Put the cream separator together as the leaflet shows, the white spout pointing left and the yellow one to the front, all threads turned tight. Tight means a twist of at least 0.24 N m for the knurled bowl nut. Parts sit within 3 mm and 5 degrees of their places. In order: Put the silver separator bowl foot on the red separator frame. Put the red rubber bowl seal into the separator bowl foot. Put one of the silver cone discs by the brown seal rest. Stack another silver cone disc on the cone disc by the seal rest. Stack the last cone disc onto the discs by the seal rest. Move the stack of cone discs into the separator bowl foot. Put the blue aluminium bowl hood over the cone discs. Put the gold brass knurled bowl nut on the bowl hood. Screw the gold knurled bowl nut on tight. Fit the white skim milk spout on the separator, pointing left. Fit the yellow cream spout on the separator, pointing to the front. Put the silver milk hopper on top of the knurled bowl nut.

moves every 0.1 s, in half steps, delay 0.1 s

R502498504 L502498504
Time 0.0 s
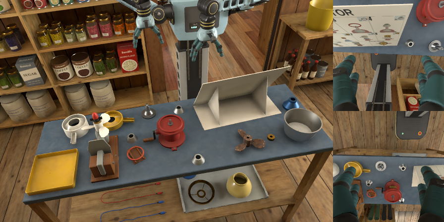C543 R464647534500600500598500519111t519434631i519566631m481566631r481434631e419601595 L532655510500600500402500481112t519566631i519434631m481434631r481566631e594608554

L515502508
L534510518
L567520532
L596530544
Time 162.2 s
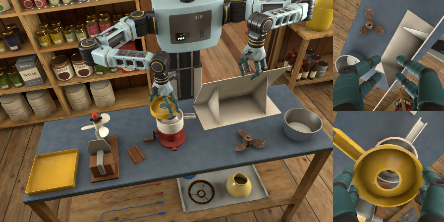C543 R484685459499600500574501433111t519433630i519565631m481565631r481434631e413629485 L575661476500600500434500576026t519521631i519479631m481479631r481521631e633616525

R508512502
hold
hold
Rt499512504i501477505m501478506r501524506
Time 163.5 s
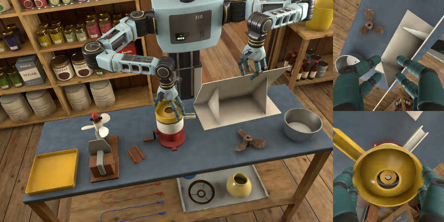C543 R486691459500600500577500436111t518433630i519564631m481565631r481433631e414631484 L575661476500600500434500576026t519521631i519479631m481479631r481521631e633616525

R499514503
R499512503
R501508502
hold
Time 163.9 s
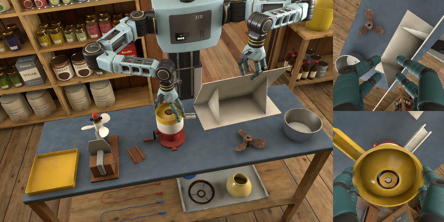C543 R486693459500600500577500436111t518433630i519564631m481565631r481433631e414632484 L575661476500600500434500576026t519521631i519479631m481479631r481521631e633616525

R499498503
hold
hold
hold
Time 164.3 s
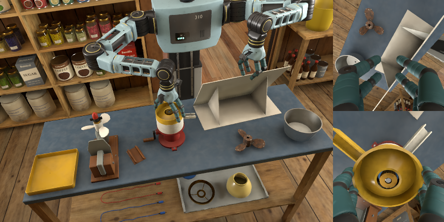C543 R486693459500600500577500436111t518433630i519564631m481565631r481433631e415632484 L575661476500600500434500576026t519521631i519479631m481479631r481521631e633616525

hold
hold
Rt499510503i501482504m501483504r501519505 L522500502497488504500t500504500i500495500m500495500r500504500
R500500500t500504501i500493502m500494502r500507502 L547504500495476507500r500505500
R501500502t500499500i500501500m500501500r500499500 L582508497491456514500t500504500
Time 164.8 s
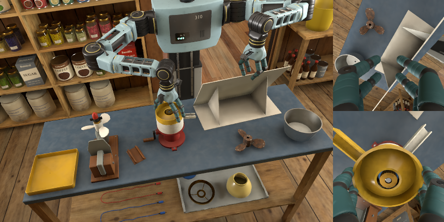C543 R486693459500600500577500436111t518433630i519565631m481566631r481433631e414632484 L577661476499600500432500573030t519523631i519477631m481477631r481523631e634616526

Rt500497499i500503499m500503499r500497498 L609516496490442519500
Rt500495498i500505498m500505498r500495497 L627532496489432522500
R501494502t500491494i500511494m500510494r500490493 L631550496493428524500
R499474503t500493495i500509494m500508494 L629568495493430524500
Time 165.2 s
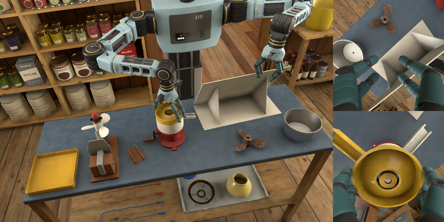C543 R486693459500600500577500436111t518429628i519568630m481569630r481429629e414632484 L594665475488599492412493547036t519526631i519474631m481474631r481526631e640621541

R492450502500504500500t500496497i500507496m500506496r500496497 L624582495495432525500
R461430503500518500500i500502498 L620588495498436526500
R421426506500538500500t500501501r500501501 L618590496498436526500
R381440507500558500500 L618592496501438527500
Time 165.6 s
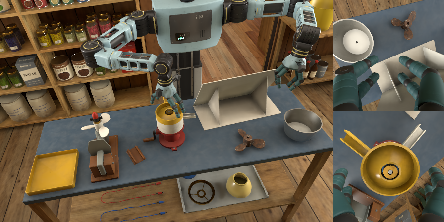C543 R483685459500600500573500432111t518423624i519576625m481576625r481423624e413630485 L616678473477596484403478510036t519526631i519474631m481474631r481526631e641625556

R354460510500572500500m500499500 L618592496502438529500
R338472511501580502500 L618592496503438530500
R334478511503582501500 L618590496505438531500
R336480511503582501500 L610586494504444529500
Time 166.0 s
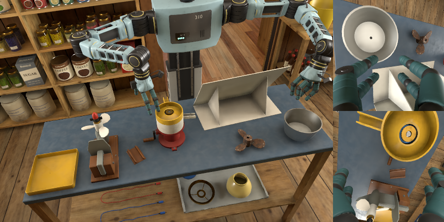C543 R460678460500600499540499408111t518424625i519576625m481576625r481424625e398627501 L636694472467591476411461474036t519526631i519474631m481474631r481526631e641627559

R336482511501584502500 L599576495505450527500
R334482511501584502500 L577560495504462520500
R335482513501582502500 L554542496503472514500
R339482513501578502500 L528524497502484508500
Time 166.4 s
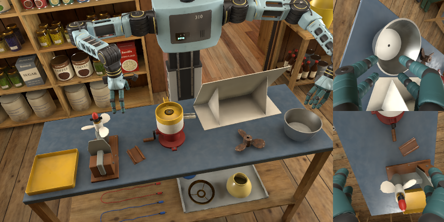C543 R429674462501600500486500401111t518424625i519576625m481576625r481424625e388624527 L653707470460586469431449449036t519526631i519474631m481474631r481526631e641631550

R353484513501572502500e491500568 L511510499
R383488510501558502500e497504545 Le502496490
R415492507501542502500
R451496506501526502500
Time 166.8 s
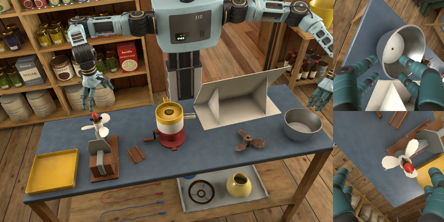C543 R409672464501600500455500411111t518424625i519576625m481576625r481424625e387624536 L654709470459586468433448446036t519526631i519474631m481474631r481526631e641632548

R477498503
hold
hold
hold
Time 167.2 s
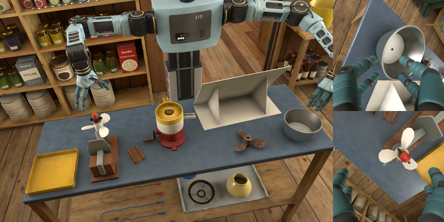C543 R405671464500600500447500415111t518424625i519576625m481576625r481424625e387624538 L654709470460586468433448447036t519526631i519474631m481474631r481526631e641631548

hold
hold
R497500504 L498500501
L496500500
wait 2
R498500501 L499498503
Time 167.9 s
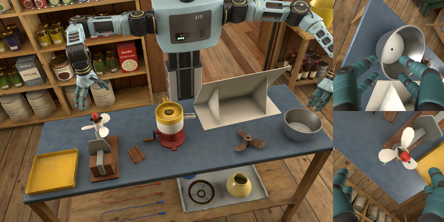C543 R405671464500600500447500415111t518424625i519576625m481576625r481424625e387624538 L654709470460586468433448447036t519526631i519474631m481474631r481526631e641631548

hold
hold
L496524502
L493550499
L489574497
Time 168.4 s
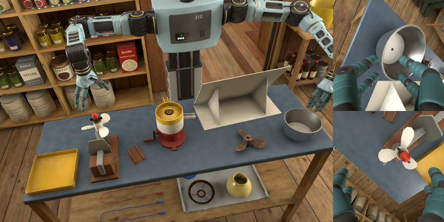C543 R405671464500600500447500415111t518424625i519576625m481576625r481424625e387624538 L654712470459586468433448446036t519526631i519474631m481474631r481526631e640632547

L487584493
L487574493
L490556494
L494530497499498498500
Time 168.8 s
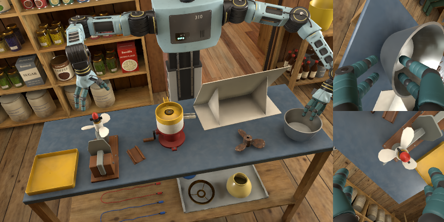C543 R405671464500600500447500415111t518424625i519576625m481576625r481424625e387624538 L652724468459585468433448447036t519526631i519474631m481474631r481526631e639636542

hold
hold
hold
hold
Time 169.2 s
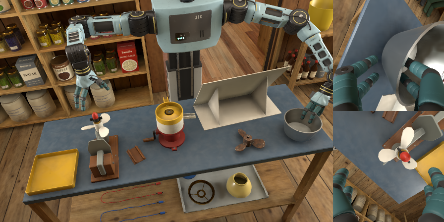C543 R405671464500600500447500415111t518424625i519576625m481576625r481424625e387624538 L651727468460586468433448446036t519526631i519474631m481474631r481526631e638638540

Lt500494500i500505500m500505500r500495500
hold
Li500505500m500505500r500495500
Lt500494500i500505500m500505500r500495500
Lt500494500i500505500m500505500r500495500
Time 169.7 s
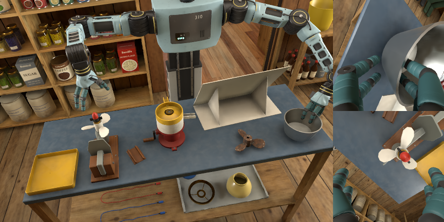C543 R405671464500600500447500415111t518424625i519576625m481576625r481424625e387624538 L651727468460586468433449446026t519520631i519479631m481479631r481522631e638638540

Lt500494500i500505500m500505500r500495500
Lt500494500i500505500m500505500r500495500
Lt500494500i500505500m500505500r500495500
Lt500494500i500505500m500505500r500495500
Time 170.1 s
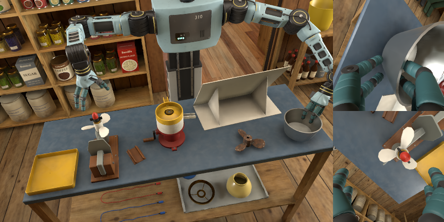C543 R405671464500600500447500415111t518424625i519576625m481576625r481424625e387624538 L651727468460586468433449446013t519513631i519484631m481484631r481516631e638638540

Lt500494500i500505500m500505500r500495500
Lt500494500i500505500m500505500r500495500
Lt500499500i500505500m500505500r500495500
Li500505500m500505500r500495500
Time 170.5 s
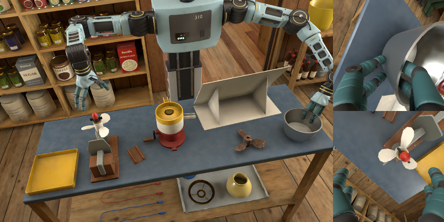C543 R404671464500600500447500415111t518424625i519576625m481576625r481424625e387624538 L651727468460586468433449446002t519508632i519489631m481489631r481511631e638638540

Lt500501499i500500499m500501500r500495500
Lt500492497i500508497m500507497r500492497
Lt500481490i500523487m500523487r500477486
Lt500472483i500536474m500535474r500465473
Lt500472481i500539470m500538470r500463470
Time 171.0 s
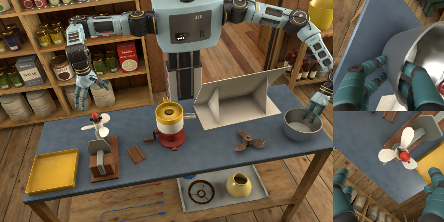C543 R405671464500600500447500415111t518424625i519576625m481576625r481424625e387624538 L651727468460586468433449446000t518506631i519492631m481492631r481507631e638638540

hold
hold
Lt501473482i500537471
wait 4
L499496503
hold
hold
L495472503
L485448501500502500500
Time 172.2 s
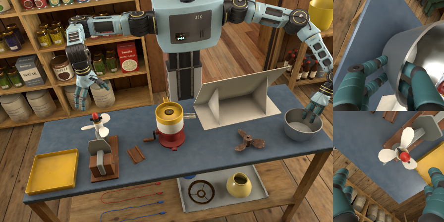C543 R405671464500600500447500415111t518424625i519576625m481576625r481424625e387624538 L651726468460586468433449446000t518506631i519492630m481493630r481506631e639637541

L458422498500506500500
L427406496500512500500
L399398493500516500500
L382398491500520500500
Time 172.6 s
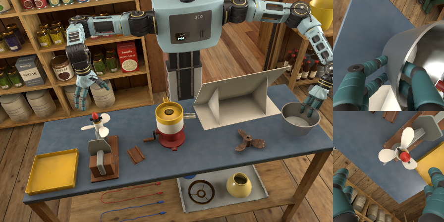C543 R405671464500600500447500415111t518424625i519576625m481576625r481424625e387624538 L644714467460587470431450448000t518506631i519492630m481493630r481506631e640632546

L373400491500520500500
L370400490501522502500
L371400492501520502500m500536472r500463469
L371400492501522502500
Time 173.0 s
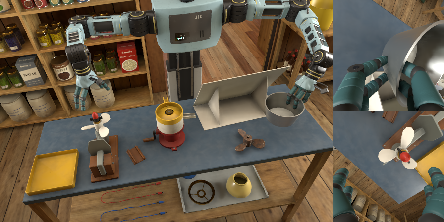C543 R405671464500600500447500415111t518424625i519576625m481576625r481424625e387624538 L623697466458587475424451457000t518506631i519493630m481493630r481506631e641628553

L371400492501522502500
L370400490501522502500
Re499502498 L370402490501522502500e496478450
L370402490502520504500e492476443
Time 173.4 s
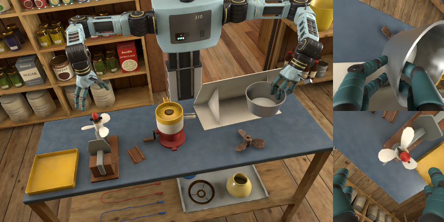C543 R405671464500600500447500415111t518424625i519576625m481576625r481424625e387624538 L601681464456588481419452466000t518506631i519493630m481493630r481506631e641627551

L371402492500520504500e488468434
L371402492500520504500
L371404492500522504500
L368408491500522504500
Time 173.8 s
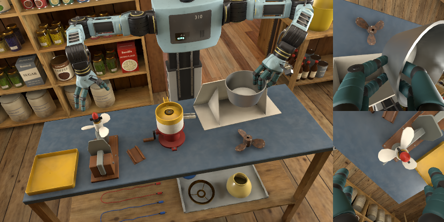C543 R405672464500600500447500415111t518424625i519576625m481576625r481424625e387625538 L579665462453587487416452475000t518506631i519493630m481493630r481506631e639622540

L361430490500522504500
L352452490498524505500
L345476490498524505500e438476397
L342494489499526507500e427480396
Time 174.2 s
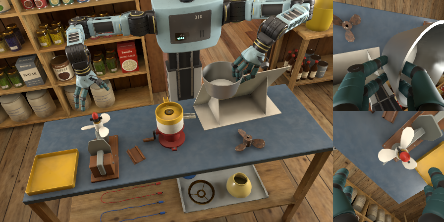C543 R404672464500600500447500415111t518424625i519576625m481576625r481424625e387625538 L551653460451587494414451488000t518506631i519493630m481493630r481506631e630615520

L346516487499524507500
L351538489498524508500
L361564490498520508500
L373584491498518508500
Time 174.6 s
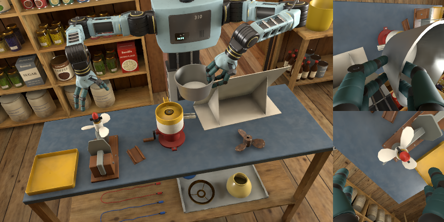C543 R404672464500600500447500415111t518424625i519576625m481576625r481424625e387625538 L525658458449586502414449500000t518505631i519493630m481493630r481506631e615615503

L387592492498516508500
L400588495497516506500
L423572496497512506500
L444552498498508505500
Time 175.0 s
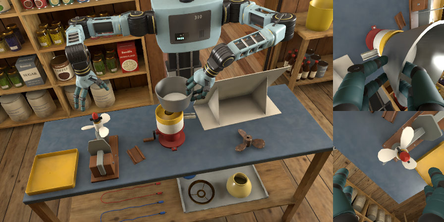C543 R404672464500600500447500415111t518424625i519576625m481576625r481424625e387625538 L507673457447584507416446509000t518506631i519493630m481493630r481506631e602622494

L470528500497504504500t501474483i499537472m499536472r499463468
L488512502
hold
hold
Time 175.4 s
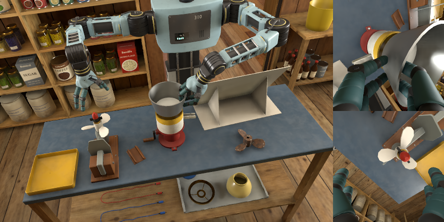C543 R404672464500600500447500415111t518424625i519576625m481576625r481424625e387625538 L503677457446584507417446511000t518506631i519493630m481493630r481506630e599624492

L503498501499500503500
Le500498500
L503498501
hold
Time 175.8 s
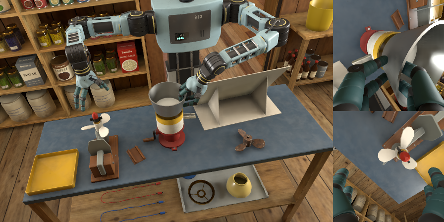C543 R404672464500600500447500415111t518424625i519576625m481576625r481424625e387625538 L503677457446584507417445511000t518506631i519493630m481493630r481506630e599624492

hold
L502500504
L502504504500500500500
L502508504499500498500
L504510503498500496500
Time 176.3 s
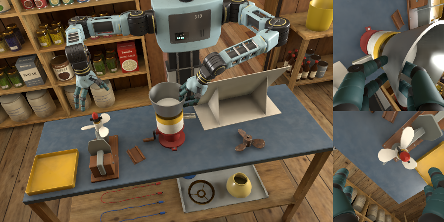C543 R404672464500600500447500415111t518424625i519576625m481576625r481424625e387625538 L503678457446584507417445511000t518506631i519493630m481493630r481506630e599624492

L504512503498500496500
L504512503
L502512504
L502512504
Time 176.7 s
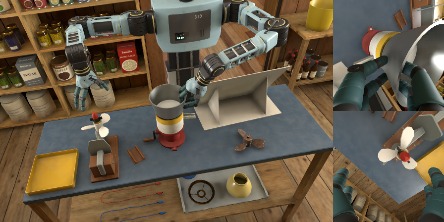C543 R404672464500600500447500415111t518424625i519576625m481576625r481424625e387625538 L503680457448585506416448511000t518506631i519493630m481493630r481506630e598624492

L502510504
L504506503
hold
Li499537472m499536472r499463467
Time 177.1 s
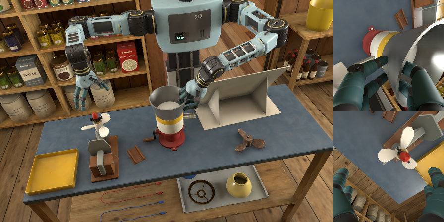C543 R404672464500600500447500415111t518424625i519576625m481576625r481424625e387625538 L503682457448585506416448511000t518506631i519493630m481493630r481506630e598625492

hold
hold
L501500502500500500500t501483491i499524486m499524486r499474483
Lt500497499i500504498m500504498r500495498
Lt500502500i500498500m500498500r500502500
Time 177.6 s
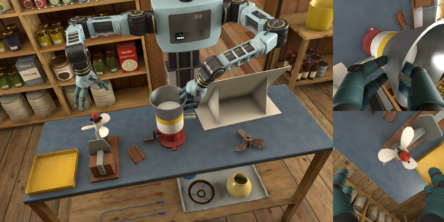C543 R404672464500600500447500415111t518424625i519576625m481576625r481424625e387625538 L503682457448585506415448511000t518506631i519492630m481493630r481507630e598625492

L502496504t500504500i500496500m500496500r500503500
L506476503t500508499i500492500m500492500r500507499
L513448502t500522499i500478500m500478500r500521499
L523410501499500498500t500524500i500475500m500476501r500525500
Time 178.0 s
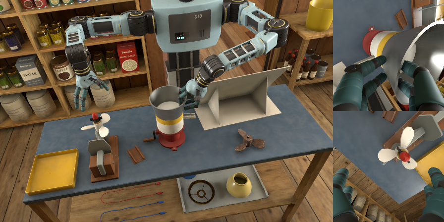C543 R404672464500600500447500415111t518424625i519576625m481576625r481424625e387625538 L504679456448585506416448511016t518516631i519484631m481485630r481515631e598623492

L537390505499500494500t500518500i500483500m500482500r500519500
L571406514498500479500i500492500m500491500
L607442522496500463500r500503500e537432530
L628476527495500453500
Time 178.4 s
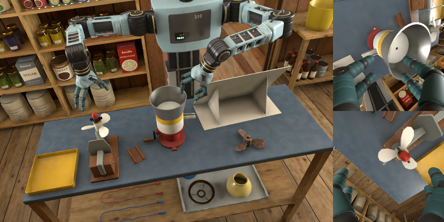C543 R404672464500600500447500415111t518424625i519576625m481576625r481424625e387625538 L512665457454589504412454512050t518533631i519467631m481467631r481533631e602617494

L630496526496500450500
L607504522498500458500
L577506518499500469500
L545504512501500481500
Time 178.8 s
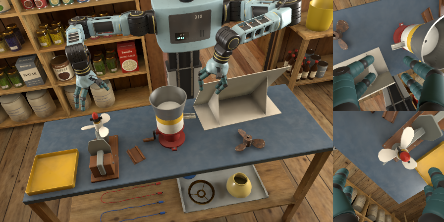C543 R404672464500600500447500415111t518424625i519576625m481576625r481424625e387625538 L533664461479598502403479512051t518534631i519467631m481467631r481533631e610607501

hold
hold
L504500503
hold
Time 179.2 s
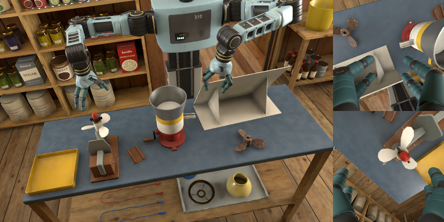C543 R404672464500600500447500415111t518424625i519576625m481576625r481424625e387625538 L536664462483599502402483512051t518534631i519467631m481467631r481533631e610607501

hold
hold
hold
L504502503
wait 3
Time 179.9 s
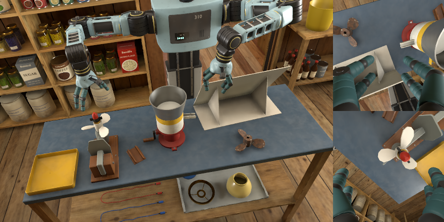C543 R404672464500600500447500415111t518424625i519576625m481576625r481424625e387625538 L536665462483599502402483512051t518534631i519467631m481467631r481533631e610607501

hold
hold
hold
hold
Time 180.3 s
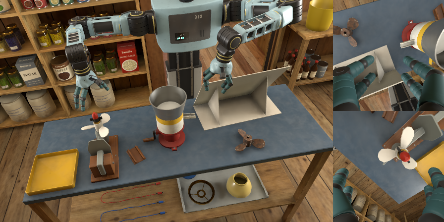C543 R404672464500600500447500415111t518424625i519576625m481576625r481424625e387625538 L536665462483599502402483512051t518534631i519467631m481467631r481533631e610607501

hold
hold
hold
hold
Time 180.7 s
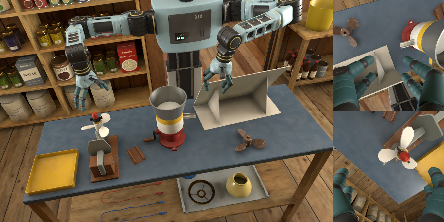C543 R404672464500600500447500415111t518424625i519576625m481576625r481424625e387625538 L536665462483599502402483512051t518534631i519467631m481467631r481533631e610607501

done
